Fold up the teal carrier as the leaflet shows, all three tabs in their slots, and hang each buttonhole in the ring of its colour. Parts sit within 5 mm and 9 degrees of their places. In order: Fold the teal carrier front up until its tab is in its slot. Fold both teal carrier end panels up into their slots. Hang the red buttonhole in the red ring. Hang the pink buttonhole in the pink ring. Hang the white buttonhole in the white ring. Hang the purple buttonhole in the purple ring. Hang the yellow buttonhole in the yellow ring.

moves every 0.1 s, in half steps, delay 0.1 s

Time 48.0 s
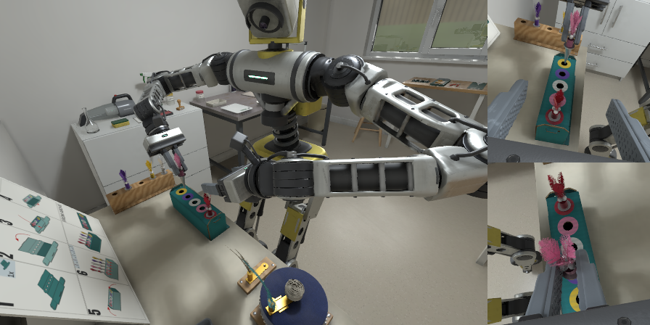C530 R449591393547574452429500430015e411545491 L482576361436542565571500570080e589548325

R517500482e494498477
R534500465
R553500446
R563504437
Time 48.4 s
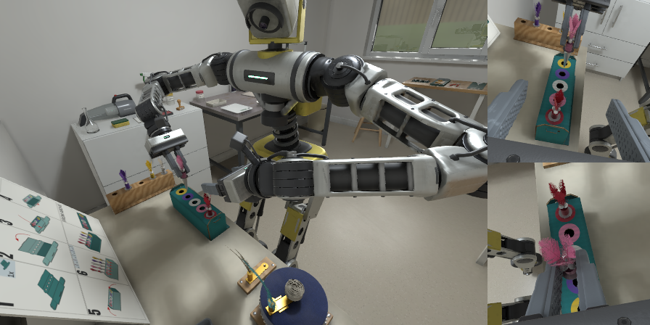C530 R454591388547574452429500430015e409546482 L482576361436542565571500570080e589548325

R555522446
R539544462
R519560481
R505566495
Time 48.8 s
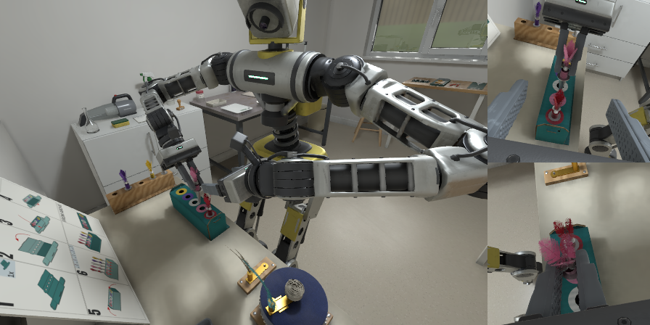C530 R464597378547574452429500430015e410553470 L482576361436542565571500570080e589548325

R500562502
R498550502
R498532500
R500518500500500500513
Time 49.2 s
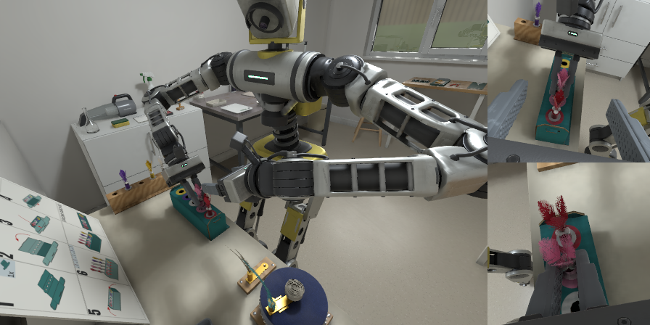C530 R464610378547574452429500430015e412557470 L482576361436542565571500570080e589548325

hold
R500502500
hold
hold
R500500500
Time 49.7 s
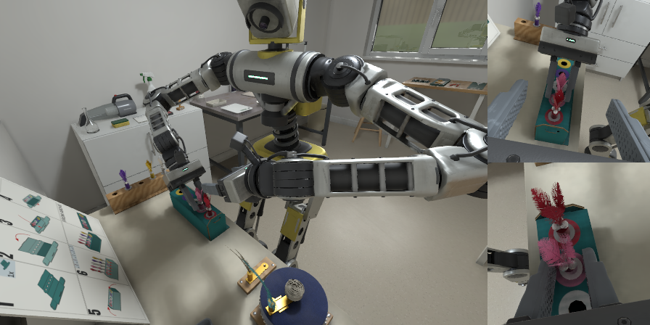C530 R464611378547574452429500430028e412558470 L482576361436542565571500570080e589548325

hold
R498498502
R488480512
R473462528
R456456548
R443458566e493452580
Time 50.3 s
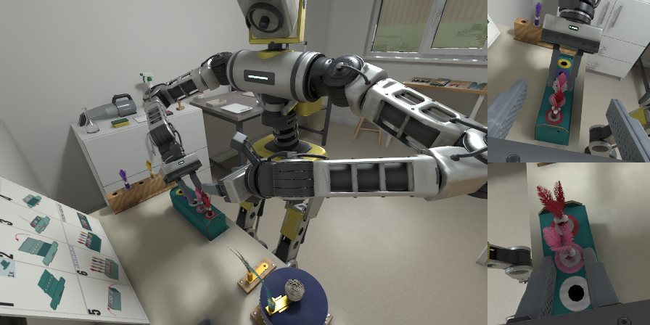C530 R459605384547574452429500430028e411553478 L482576361436542565571500570080e589548325

R437464575500502500500
R435472579
R434476581502502500500
R434478581
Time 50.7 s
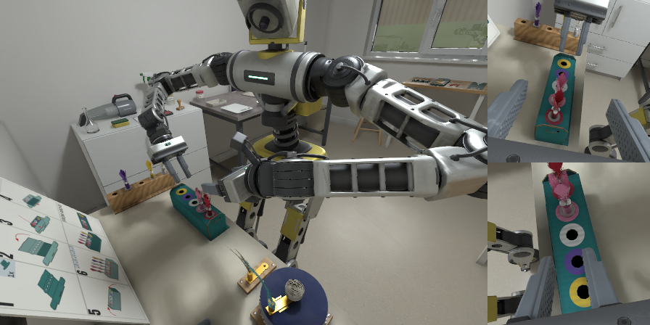C530 R445598400546574452428500431028e413544498 L482576361436542565571500570080e589549325

R434478581500502500500
R432478580
R432478580
R432482580
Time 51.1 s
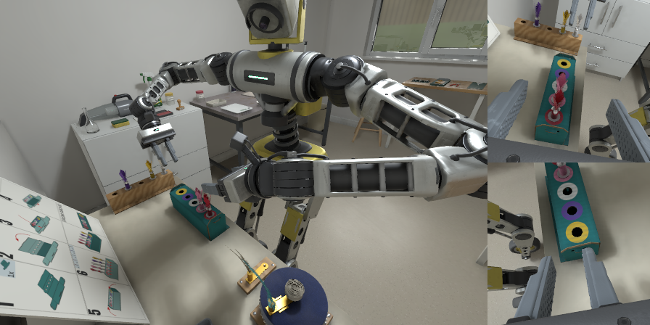C530 R431593418545574451427500432028e421536514 L482576361436542565571500570080e589549325

R429490578500502500500
R429498576
R441504563
R456506546
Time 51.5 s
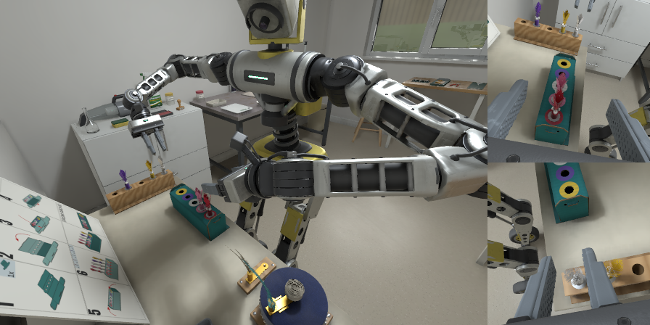C530 R416592434545574450426500433028e427531521 L482576361436542565571500570080e589549325

R476506523
hold
R500500500
R500500500
R500504500
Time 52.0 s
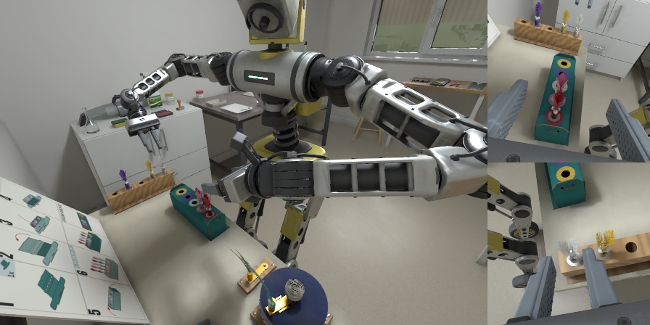C530 R413592437545574451426500433028e427530522 L482576361436542565571500570080e589549325

R500524498
R503548496
R508568491
R514576486
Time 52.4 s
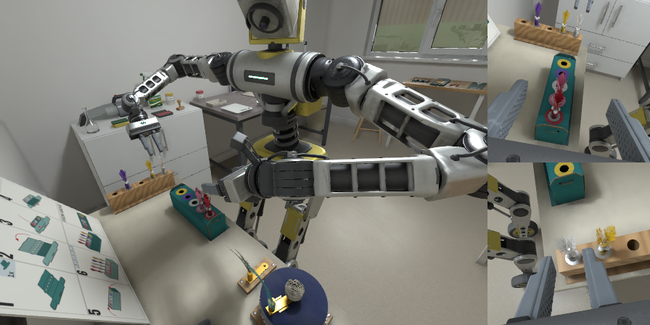C530 R414599437545574450426500433028e425533519 L482576361436542565571500570080e589549325

R519564481
R520546479
R515526484
R508514491502500500484
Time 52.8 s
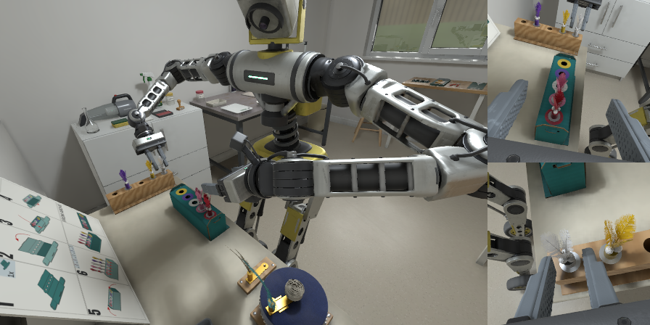C530 R418612432545574451426500432028e422537516 L482576361436542565571500570080e589549325

R503504496
R500502498500500500500
hold
hold
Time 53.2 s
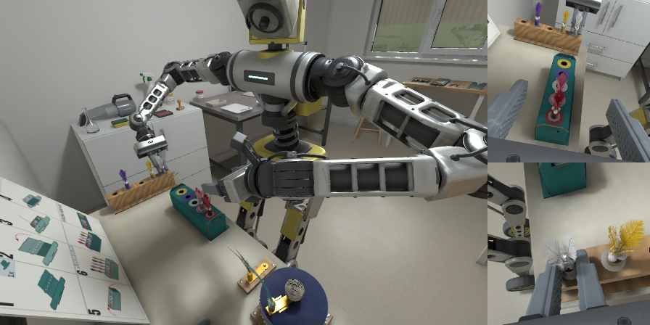C530 R418613432545575451426500432015e422538515 L482576361436542565571500570080e589549325

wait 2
R500478500
R500452500
R500426500
R503414496
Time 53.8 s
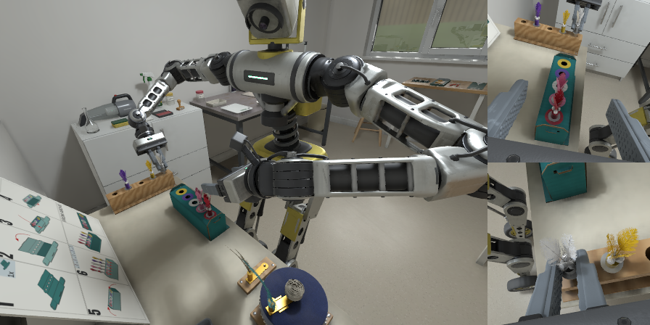C530 R418606432545575451426500433015e424534518 L482576361436542565571500570080e589549325

R512424488
R526446476
R539472460
R547490445500498500500
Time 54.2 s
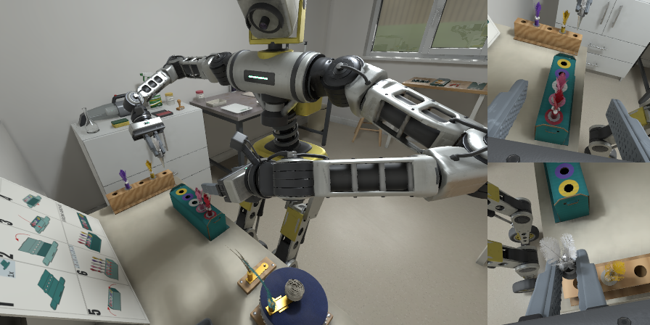C530 R422592428545575451426500433015e424533519 L482576361436542565571500570080e589549325

R553498432e470520461
R555500424498498500500e466522448
R555500422498496500500
R555500424
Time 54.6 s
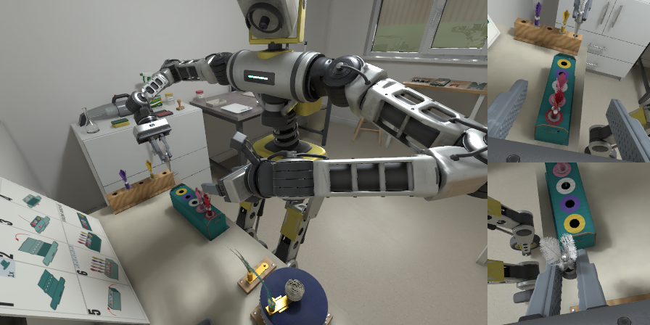C530 R433591413546574451427500431015e417538508 L482576361436542565571500570080e589548325

R544498438500498500500
R532498454500498500500
R516500476
R505500493
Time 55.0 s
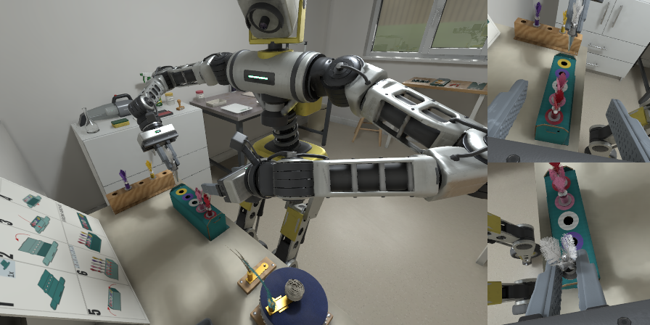C530 R442591401547575453429500430015e413542498 L482576361436542565571500570080e589548325

hold
hold
R517500482
R536500463
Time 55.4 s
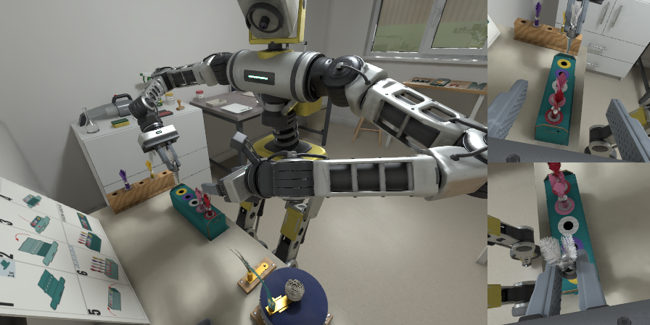C530 R442591400547575452429500430015e412542497 L482576361436542565571500570080e589548325

R554500444
R561504437
R555522446e489518429
R539542462
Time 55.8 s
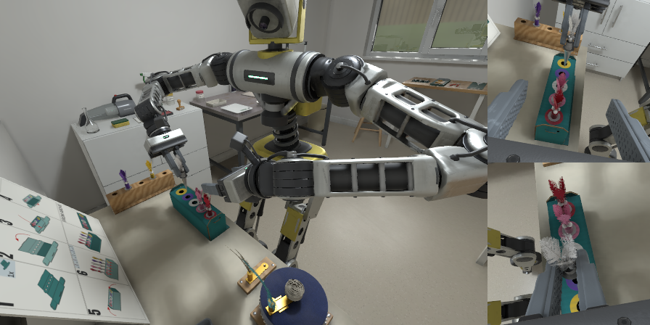C530 R454592388547574453429500430015e409546482 L482576361436542565571500570080e589549325

R517558480
R505566495
R500562502
R500552502
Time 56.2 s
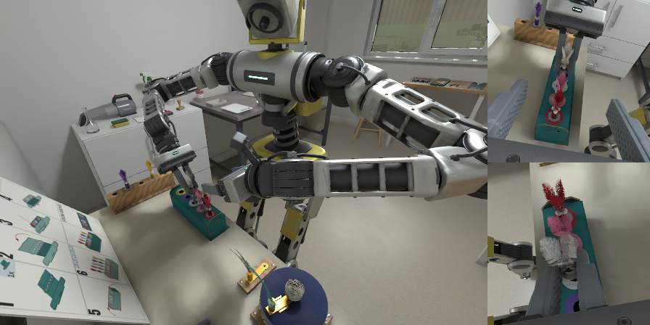C530 R457605384547574453429500430015e410552478 L482576361436542565571500570080e589549325

R500534500
R500516500500502500513
R500506500
R500504500
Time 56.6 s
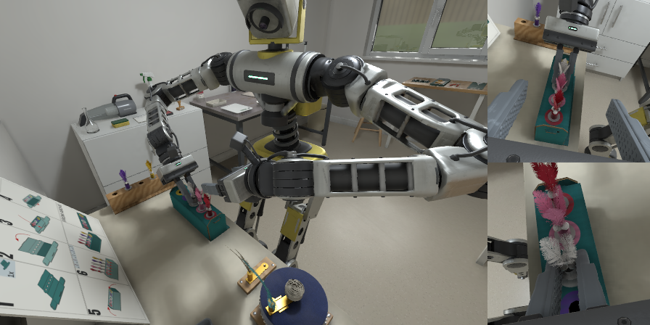C530 R457611385547574452428500430027e411555478 L482576361436542565571500570080e589549325

hold
hold
hold
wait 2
R488480512
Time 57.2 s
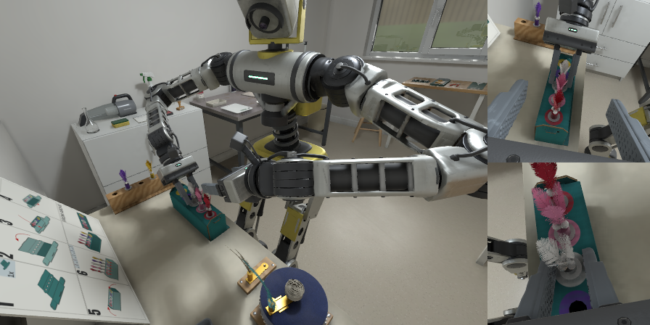C530 R457611385547574452428500430028e411555478 L482576361436542565571500570080e589549325

R472462526
R446454532
R424458532
R408464530
